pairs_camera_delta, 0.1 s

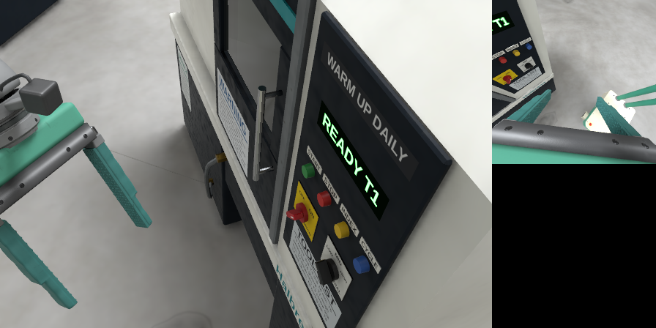R -164 104 524, 41 79 45, -52 61 -60, 113. Camera 1771, 3 -64 -77

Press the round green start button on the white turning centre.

position x=+4 y=-4 z=+16 rotation rx=+1.4 ry=+0.9 rz=-2.6 grip=-40
